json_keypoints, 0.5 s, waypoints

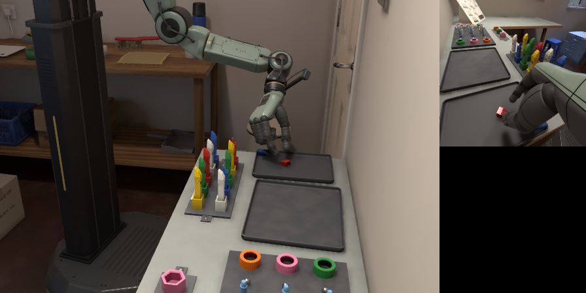R 624 -96 51, 43 -25 -87, -50 -87 0, 13, tips 19 34 148, 21 79 150, 8 53 89, -14 49 80. Base. Camera 864 -1290 617, -30 85 -42, 94 34 1
{"arm": {"points": [572.5, -65.6, 155.2, 632.7, -81.5, 51.3, 616.2, -110.2, 51.5], "thumb": [19.3, 33.6, 148.4], "index": [20.6, 78.9, 150.3], "middle": [8.3, 52.7, 89.1], "ring": [-13.7, 48.6, 79.5]}, "base": [0.0, 0.0, 0.000]}

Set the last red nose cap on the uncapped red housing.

{"arm": {"points": [591.3, -75.6, 130.4, 651.5, -91.1, 26.4, 634.7, -120.3, 26.5], "thumb": [19.3, 34.5, 148.5], "index": [20.6, 77.3, 150.3], "middle": [8.3, 52.6, 88.6], "ring": [-13.8, 48.8, 79.2]}}
